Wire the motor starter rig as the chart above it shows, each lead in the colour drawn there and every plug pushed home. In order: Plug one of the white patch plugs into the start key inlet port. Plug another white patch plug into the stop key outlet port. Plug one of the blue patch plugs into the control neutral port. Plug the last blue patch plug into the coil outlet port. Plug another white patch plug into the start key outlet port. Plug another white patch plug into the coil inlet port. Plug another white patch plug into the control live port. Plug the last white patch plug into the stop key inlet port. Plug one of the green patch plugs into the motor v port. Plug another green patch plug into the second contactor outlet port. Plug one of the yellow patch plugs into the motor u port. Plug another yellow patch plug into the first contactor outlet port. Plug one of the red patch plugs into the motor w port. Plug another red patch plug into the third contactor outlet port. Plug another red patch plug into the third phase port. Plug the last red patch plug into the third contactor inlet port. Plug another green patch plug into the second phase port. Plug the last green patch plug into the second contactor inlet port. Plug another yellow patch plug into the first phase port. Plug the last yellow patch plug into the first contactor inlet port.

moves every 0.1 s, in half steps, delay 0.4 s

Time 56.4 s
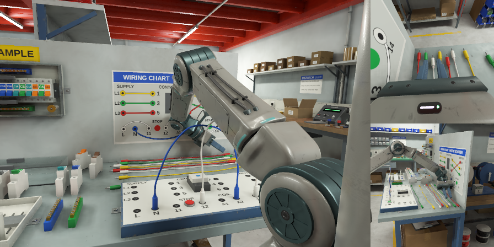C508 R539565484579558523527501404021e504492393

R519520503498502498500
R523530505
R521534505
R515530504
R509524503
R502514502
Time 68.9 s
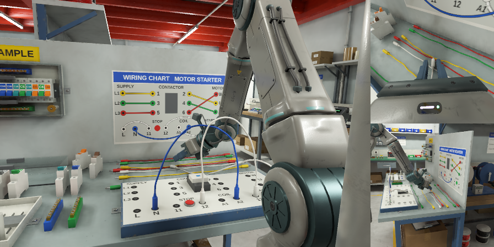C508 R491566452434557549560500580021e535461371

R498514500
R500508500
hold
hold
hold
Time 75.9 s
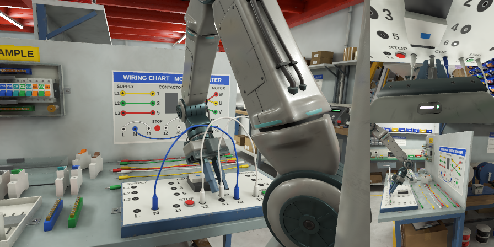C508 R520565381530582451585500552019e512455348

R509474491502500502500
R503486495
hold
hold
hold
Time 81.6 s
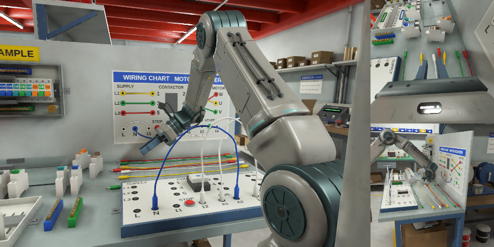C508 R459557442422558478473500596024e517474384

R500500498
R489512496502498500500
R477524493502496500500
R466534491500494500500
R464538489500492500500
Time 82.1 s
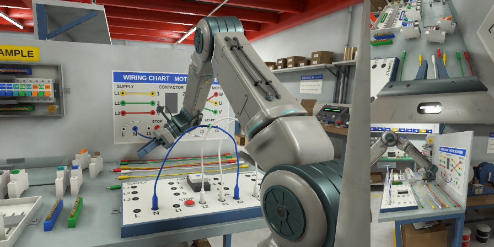C508 R457559442421557478473500596024e516475385

R466540489500494500500
R470540492500494500500
R481534495
R491526497
R498516498
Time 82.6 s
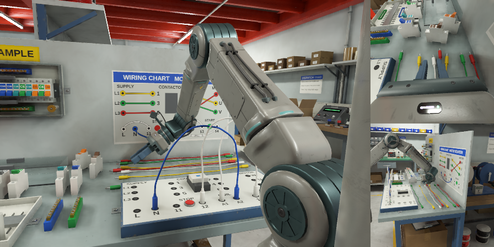C508 R451566440422558475469500595024e513479387

R500508500
R500504500
hold
hold
R500502500500500500476
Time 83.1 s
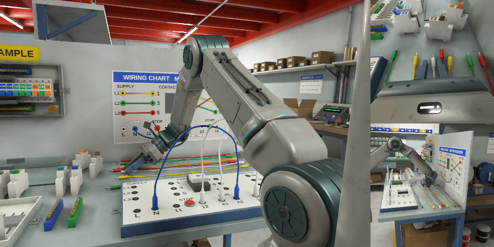C508 R447573439423557472466500594024e510484390

hold
hold
hold
R502496500
R502486500
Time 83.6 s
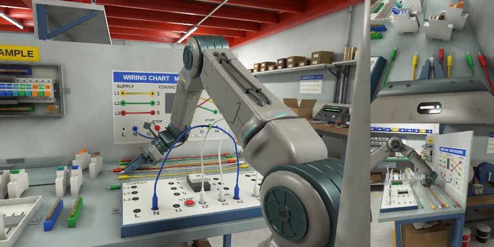C508 R447574439423557473466499594010e510484390

R502476490501500494500
R508472472506500485500
R511472456510500474500
R517470441513500464500
R521470428514500457500
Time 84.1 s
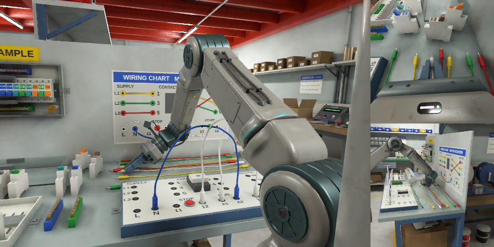C508 R447572439423558473466500594010e510484390

R524470419517500453500
R527472413518500449500
R528474407518500445500
R532476404517500443500
R532480404519500442500
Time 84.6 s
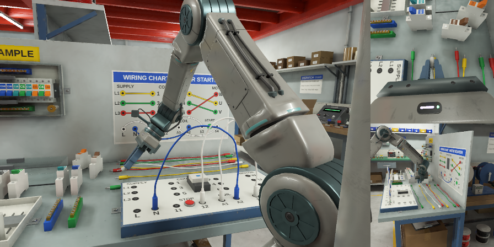C508 R451565424443580480467500594010e508468372

R534484404519500442500
R532486404519500440500
R532488408519502442500
R533492410520502444500
R532496416518500447500
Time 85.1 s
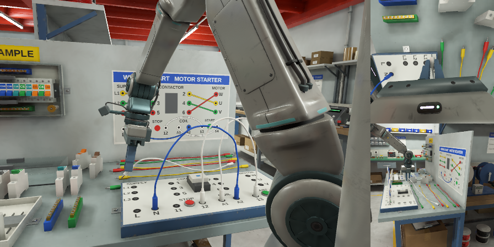C508 R459559399487599496468500595010e509455343

R527498425515500451500
R522502436512502458500
R518506447511502466500
R513512464507500477500
R505516483502500490500
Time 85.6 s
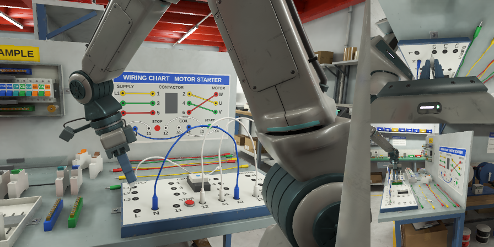C508 R467557376536593513468499595010e506453327

R504514497
hold
hold
hold
R500502500
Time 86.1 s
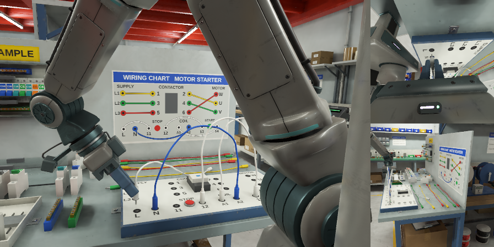C508 R470559366555582518469500595010e498457321

R498506500
R498510500
R498512500
R502510500
R504508501
R507508503
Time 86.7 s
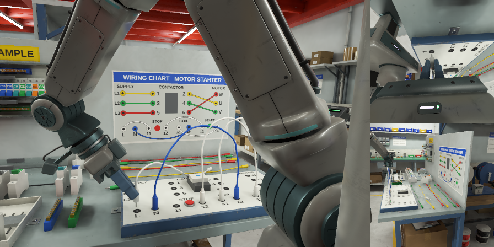C508 R470561366555582518469500595010e497458321

R504506501
R502506500
R500510500
R500514500
R500516500498500500500
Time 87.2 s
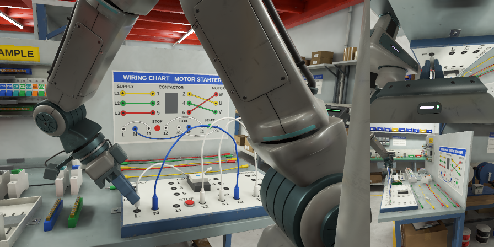C508 R471563366555582518469500595010e496458321

R500516500
R500518500
R500520500
R500522500
hold
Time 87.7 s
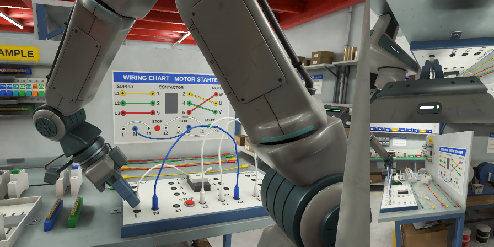C508 R471565366555581518469500595010e494459321

hold
R500512500
R500506500
R500504500
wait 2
R500500500500500500500
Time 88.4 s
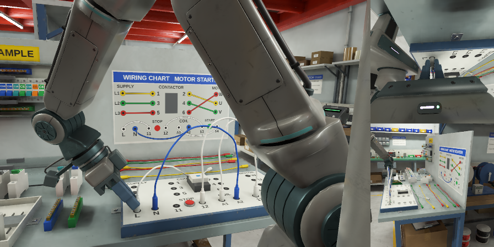C508 R471566366556581518469500595010e493460321

hold
hold
hold
R500500500500500500511
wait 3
R498498500
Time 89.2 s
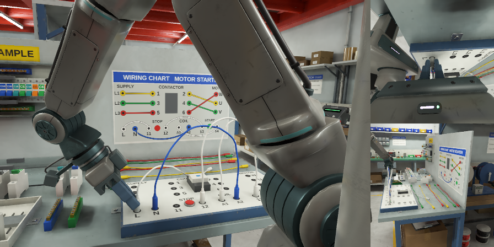C508 R471566366555581518469500595010e493460321

R491490497
R485478496
R477466493
R472458490
R466452489
R467452493498498502500
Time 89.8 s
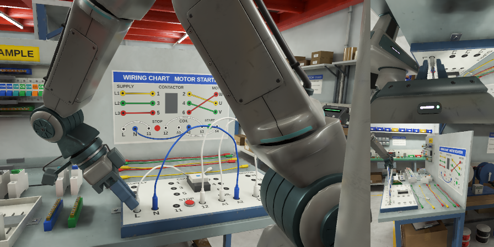C508 R470565366556581518469500595021e493460321

R474460502497488507500
R482468513494476513500
R490474524491464520500
R495482533489456522500
R502488538485450523500
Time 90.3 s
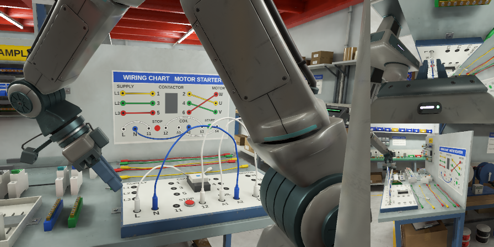C508 R462553364554582518468501595021e496458320

R504492542479446523500
R511494547475442524500
R518498552475438520500
R522502553474436516500
R524504553472434514500
